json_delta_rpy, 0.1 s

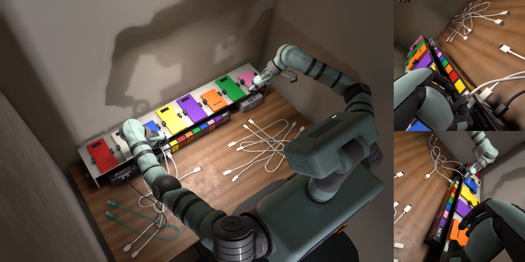R 499 -267 1042, 8 -2 -100, 26 97 0, 11, tips 14 22 90, 14 56 91, 5 37 63. L 573 169 894, -2 0 -100, 5 100 0, 1, tips 15 -30 90, 15 -48 90, 5 -38 52. Base. Camera -61 446 2074, 44 -32 -84, -56 -83 2

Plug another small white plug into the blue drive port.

{"left": {"position": {"x": -5.0, "y": -0.1, "z": 0.1}, "thumb": {"thumb_x": -0.6, "thumb_y": 3.0, "thumb_z": 2.3}, "index": {"index_x": -1.3, "index_y": -2.5, "index_z": 2.8}}}
